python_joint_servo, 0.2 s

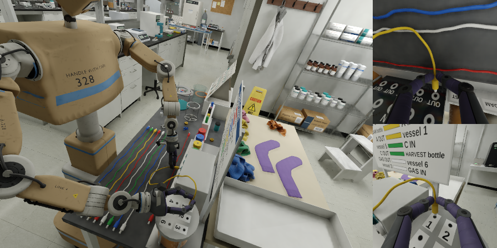R joints 45 37 -78 66 17 8 154, 618 -209 191, 83 53 -17, 54 -84 -1, 2, tips 0 -9 146, 0 9 147. L joints 76 -2 -124 59 -34 -5 70, 476 36 41, 27 -25 -93, -3 96 -26, 2, tips 0 10 146, 0 -9 146. Torso joints 617. Base. Camera 625 -572 752, -16 81 -57, 94 30 16
right.servo_j([0.786, 0.638, -1.366, 1.155, 0.296, 0.142, 2.682])
right.gripper.move(0.002)
right.move_thumb(0.000, -0.009, 0.146)
right.move_index(0.000, 0.009, 0.147)
left.servo_j([1.322, -0.034, -2.166, 1.021, -0.598, -0.085, 1.222])
left.gripper.move(0.002)
left.move_thumb(0.000, 0.010, 0.146)
left.move_index(0.000, -0.009, 0.146)
torso.move(0.617)
base.move(0.000, 0.000, 0.000)

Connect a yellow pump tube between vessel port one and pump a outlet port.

right.servo_j([0.776, 0.635, -1.345, 1.156, 0.282, 0.142, 2.667])
right.gripper.move(0.000)
right.move_thumb(0.000, -0.002, 0.143)
right.move_index(0.000, -0.001, 0.143)
left.servo_j([1.320, -0.033, -2.167, 1.021, -0.596, -0.086, 1.223])
left.gripper.move(0.001)
left.move_thumb(0.000, 0.005, 0.144)
left.move_index(0.000, -0.003, 0.143)
